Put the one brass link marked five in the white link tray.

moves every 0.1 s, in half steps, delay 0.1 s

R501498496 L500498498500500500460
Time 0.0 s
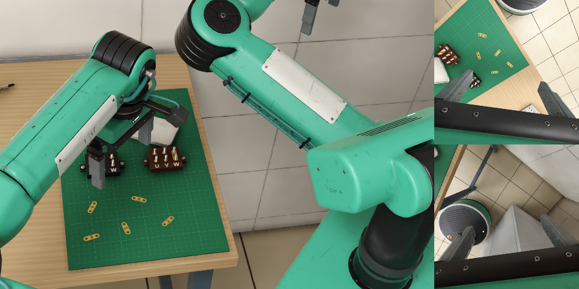C547 R573715545500600500554499584110e516673472 L484725447500600499446499416110e444681364

L500506502500496500460
L499520508500490500460
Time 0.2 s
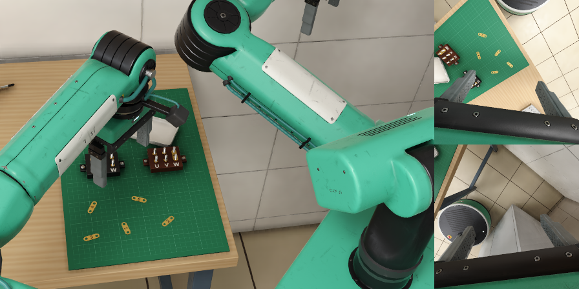C547 R573715545500600500554500584110e516673472 L484725448500600499446499416091e444681364

L501544520500482498461
L500566536500474498500
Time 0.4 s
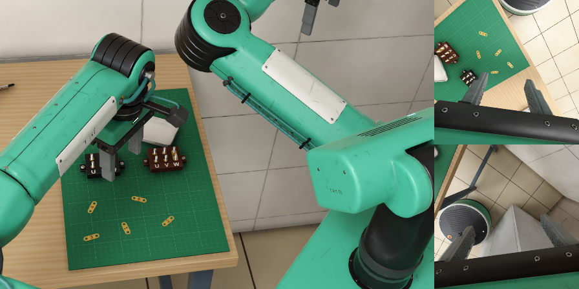C547 R573715545500600500554500584110e516673472 L484728449500600499450499414051e444682365

L506580552500470498500
L513582561500470500500
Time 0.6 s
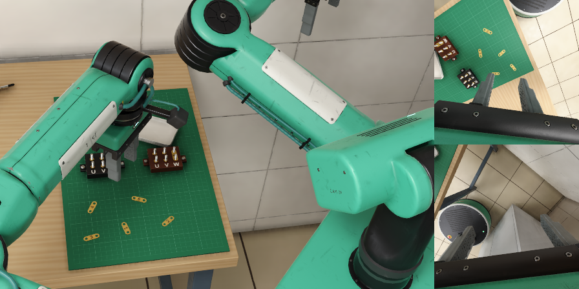C547 R573715545500600500554500584110e516673472 L484736454501600499459499409041e445685368

R502498498 L519578568502470500500
L527572573502470498500
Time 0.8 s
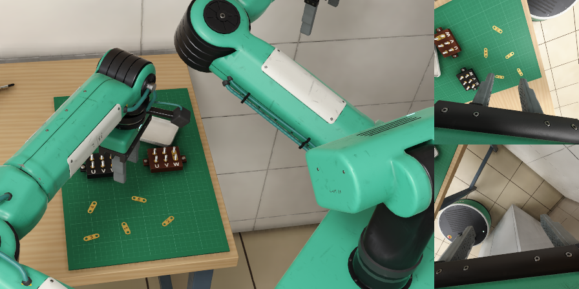C547 R573715545500600500554500584110e516673472 L486745461501600498469499405041e447690374

L532566576502470498500
L538560579502470498500
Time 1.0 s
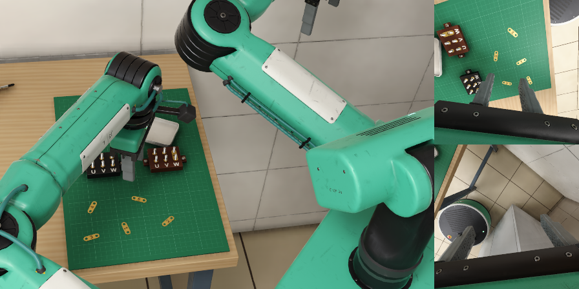C547 R573715545500600500554500584110e516673472 L489752469503600499480500402041e450694381

L542552582502470498500
L547546587502470500500
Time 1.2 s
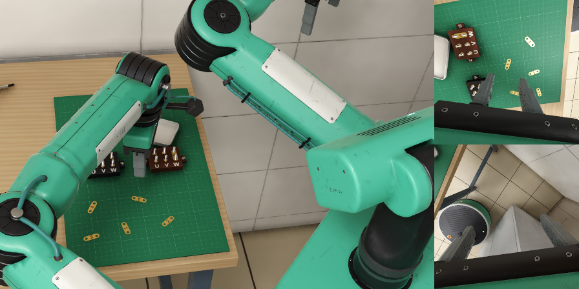C547 R573715545500600500554500584110e516673472 L493759477503600499491500400041e455698388

L547542585500470500500
L550536581502470498500
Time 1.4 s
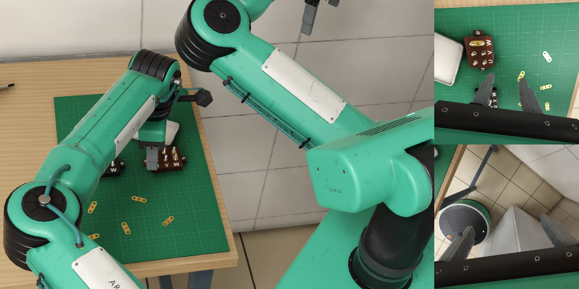C547 R573715545500600500554499584110e516673472 L498764487503600499502499400041e462701396

L542526566502472498500
L529514545502478500500
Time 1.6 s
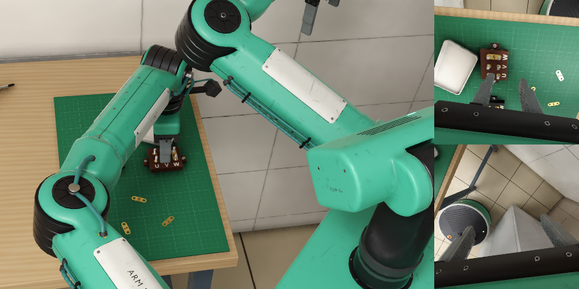C547 R573715545500600500554500584110e516673472 L503767495504600500513499401041e470705404

L517506523502486500500
L507500507
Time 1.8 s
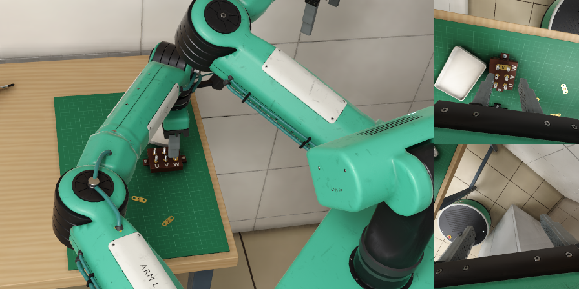C547 R573715545500600500554500584110e516673472 L506769499504600500520499402041e476706408

hold
L500498498
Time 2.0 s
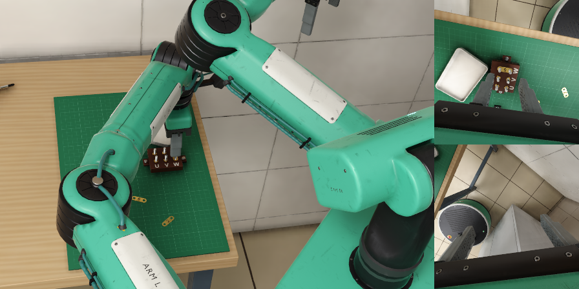C547 R573715545500600500554500584110e516673472 L506769500504600500521500402041e477706409

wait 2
L501496496
L501496494
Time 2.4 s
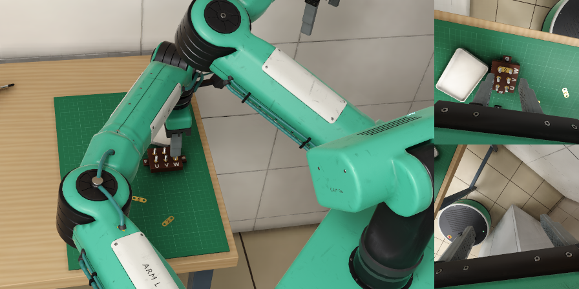C547 R573715545500600500554500584110e516673472 L506769500504600501521500402041e477707409

hold
L501496496
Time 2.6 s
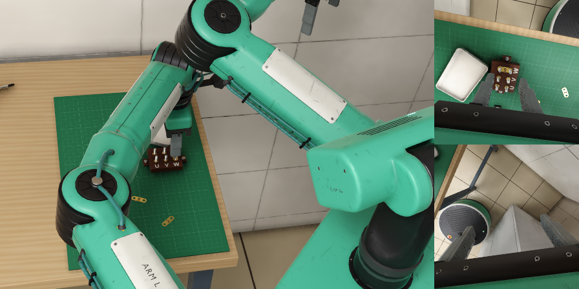C547 R573715545500600500554500584110e516673472 L506769500504600501521500402041e477706409

hold
hold
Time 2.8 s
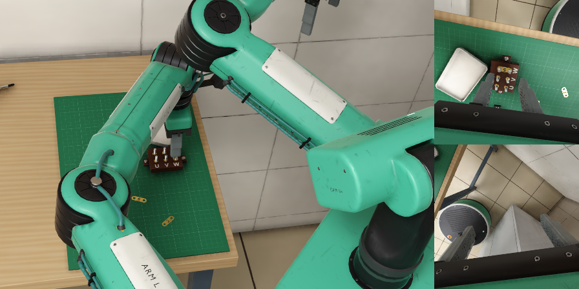C547 R573715545500600500554500584110e516673472 L506769499504600501521500402041e477706409

L504506499
L506514503
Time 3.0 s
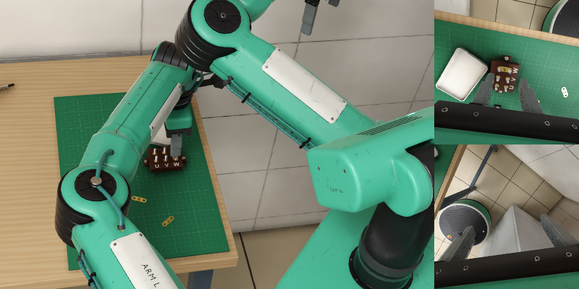C547 R573715545500600500554500584110e516673472 L506769499504600501521500402041e477706409

L507522505
L507526505502500498500
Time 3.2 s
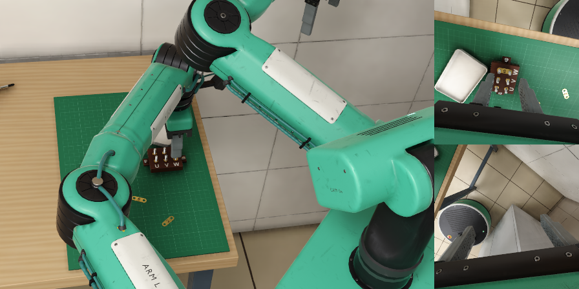C547 R573715545500600500554500584110e516673472 L507770500504600501521500402041e478707410

L506528501
L502528498
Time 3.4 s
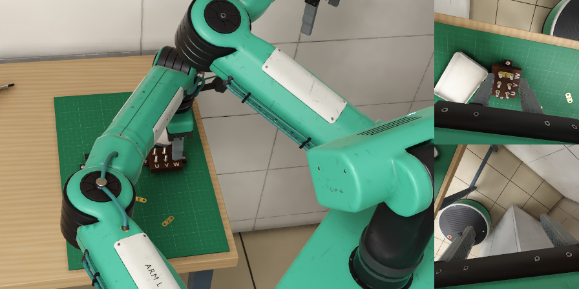C547 R573715545500600500554500584110e516673472 L507773501505600501521500402041e478709410

L500520498
L502512498
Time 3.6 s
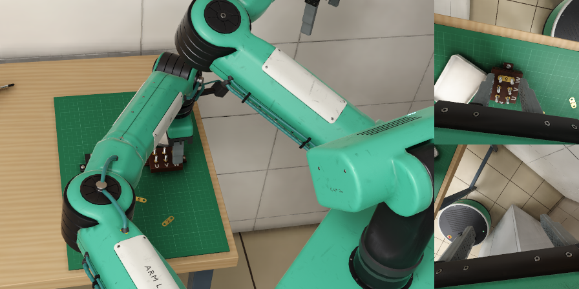C547 R573715545500600500554500584110e516673472 L507776501505600501521500402041e479711410

L501506496
L501504496
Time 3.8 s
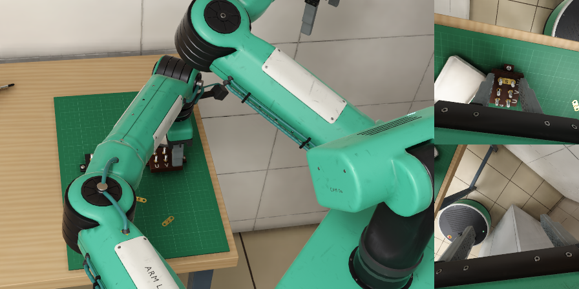C547 R573715545500600500554500584110e516673472 L508778501505600502521500402041e479712410

hold
L501500496500502500484
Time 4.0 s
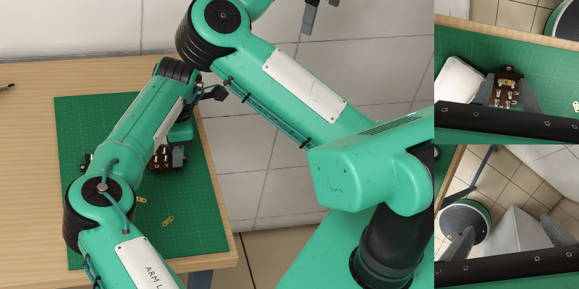C547 R573715545500600500554500584110e516673472 L508779501505600502521500402041e479712410

hold
L500500498500500500500
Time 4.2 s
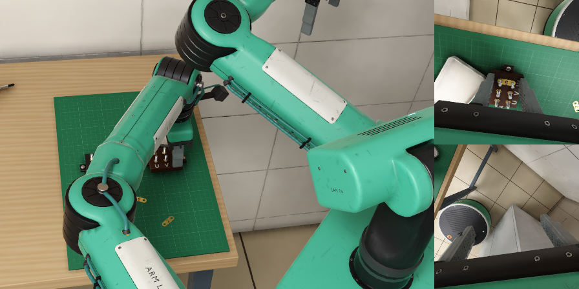C547 R573715545500600500554500584110e516673472 L508779501505600501520500402035e479712410

hold
hold
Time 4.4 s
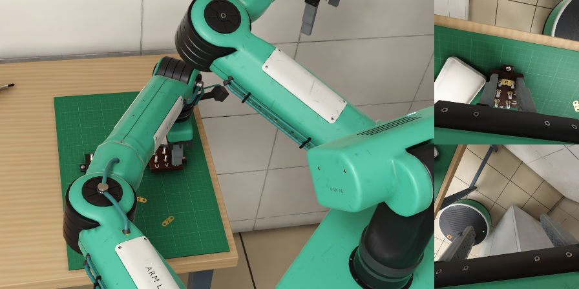C547 R573715545500600500554500584110e516673472 L508779501505600501520500402029e479712411

hold
L500496498
L500490498
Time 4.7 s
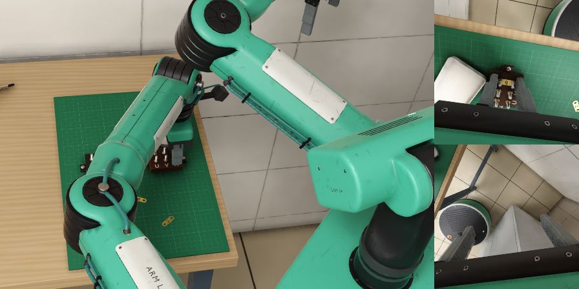C547 R573715545500600500554500584110e516673472 L508779501505600501520500402029e479712411

L501482496
L501476496
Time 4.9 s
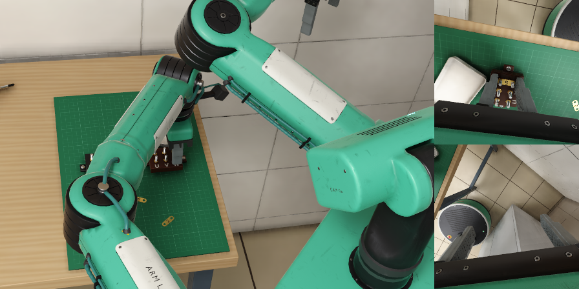C547 R573715545500600500554500584110e516673472 L508778501505600501520500402029e479712411

L501472496
L500468498502498500500
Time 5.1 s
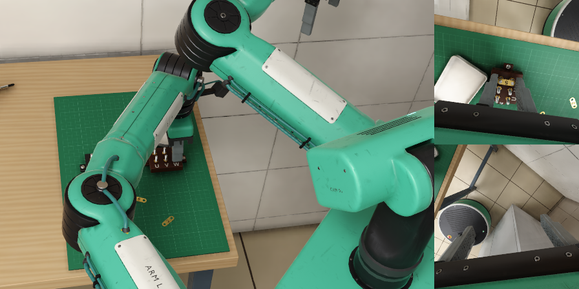C547 R573715545500600500554500584110e516673472 L508775501505600501520500402029e479711410

L498468500504492499500
L495474503509484497500
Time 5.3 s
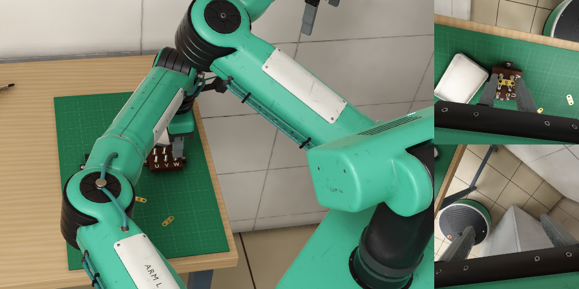C547 R573715545500600500554500584110e516673472 L508772501505600502522501402029e478709410

L490480511511476498500
L487484518511470496500
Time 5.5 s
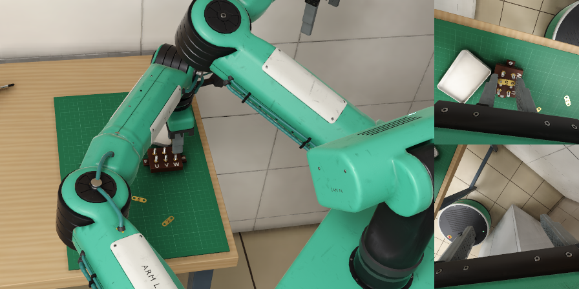C547 R573715545500600500554500584110e516673472 L507770502506600506528504404029e477708409

L482486525509464493500
L477490531509464493500
